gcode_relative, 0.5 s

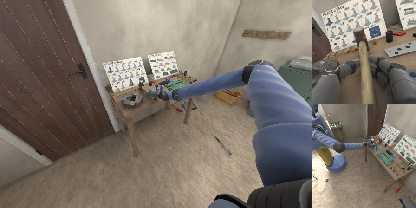R 997 -154 840, 85 41 -33, 29 -89 -36, 19, tips 0 -20 177, 15 21 178, -15 21 178. Base. Head -14 38. Camera 140 -27 1381, 76 -19 -62, -24 -97 0

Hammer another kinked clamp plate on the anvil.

G91 G1 X0.0 Y0.3 Z-0.8 A0.0 B0.0 C0.0 S1.9
M100 (thumb) 0.0 2.6 -2.0
M100 (index) 0.0 -2.7 -1.4
M100 (middle) 0.0 -5.4 -0.6
